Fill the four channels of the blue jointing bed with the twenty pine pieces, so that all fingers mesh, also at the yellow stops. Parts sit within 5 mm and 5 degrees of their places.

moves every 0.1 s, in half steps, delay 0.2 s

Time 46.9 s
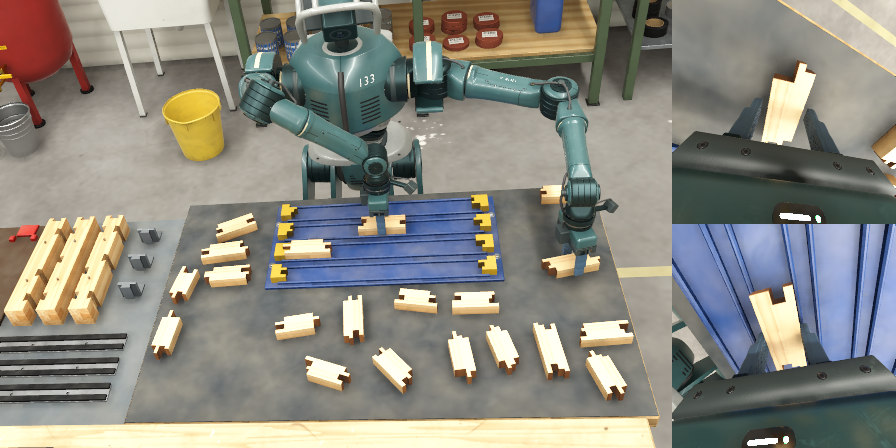C543 R491827597500600500492500400044e432725600 L601828551500600500515500401059e604762625

L500500500500500500460
L500500500500500500490
R500500500 L500500500500500500490
R500496500 L500494500500500500490
R500474500 L500470500
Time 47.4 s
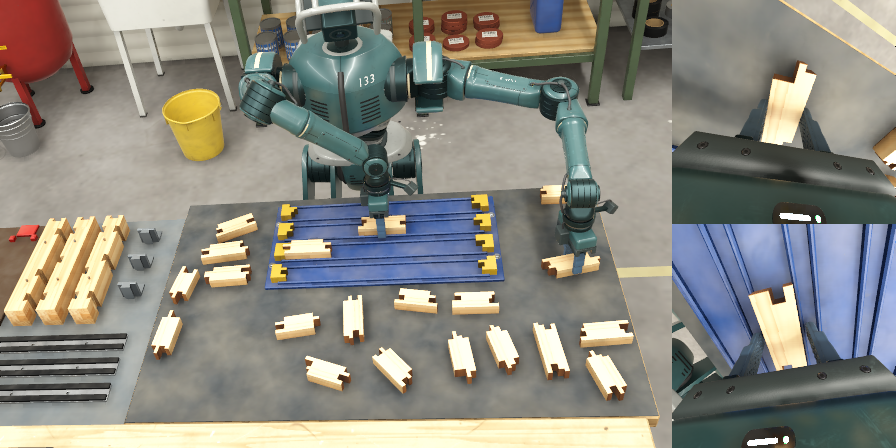C543 R491828597500600501492501400060e433725600 L601828551500600500515500401043e604763625

R499452496500502500500 L496444501
R494444471499518498500 L474436510500502500500
R489450439499540496500 L443446520500506500500
R482466407498558494500 L415458530500508500500
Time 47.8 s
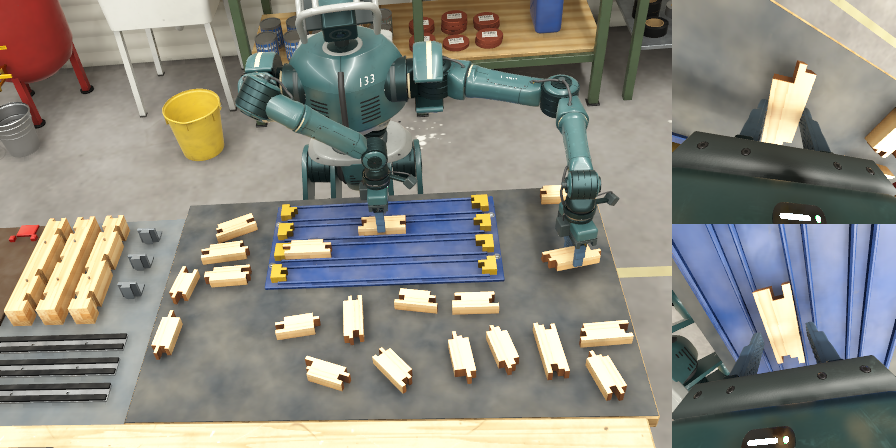C543 R491821596500600500490500400060e430723601 L600820551500600500515500401043e605761626

R477480388498568494500 L397470540500510500500
R475492380496572495500e490514494 L390480544502510501500
R472498377496572495500e500518494 L388486544502510501500e498494494
R470502378495570495500 L385490543502510501500
